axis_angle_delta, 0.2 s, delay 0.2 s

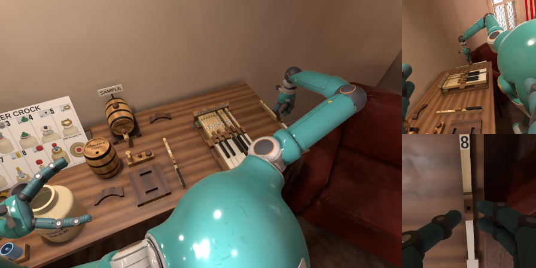R 286 -654 67, -1 -4 -100, -27 -96 4, 17, tips 0 -17 145, 12 17 147, -12 17 146. L 279 273 393, -8 -99 -7, -93 10 -35, 126, tips 0 75 145, 12 -74 147, -12 -74 147. Base. Camera -116 203 893, 51 -42 -75, -64 -77 0

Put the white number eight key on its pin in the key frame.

right position: 0.2 0.0 -2.2; rotation: -0.60 -0.66 -0.44 0.1; thumb: 0.0 0.1 0.0; index: 0.0 -0.1 0.0; middle: 0.0 -0.1 0.0
left position: 0.0 0.0 0.0
base: 0.0 0.0 0.0
